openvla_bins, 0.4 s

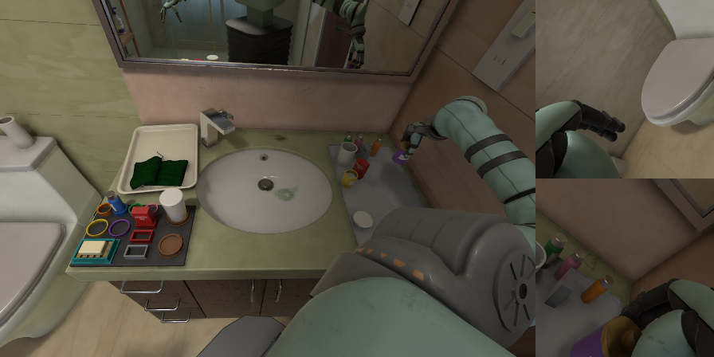R 412 -89 697, -6 66 75, 25 -72 65, 36, tips 13 14 104, 18 62 105, 3 62 105. L -517 334 278, -7 66 75, 97 23 -11, 81, tips 13 10 103, 18 -89 104, 3 -90 105. Base. Head -46 45. Camera 600, 7 -66 -75

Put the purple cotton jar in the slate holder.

51 118 122 130 110 107 67 128 128 128 128 128 128 128 128 128 128 128 128 128 128 128 255 128 128 128 128 128 128 128 128 128 128 128 128 128 128
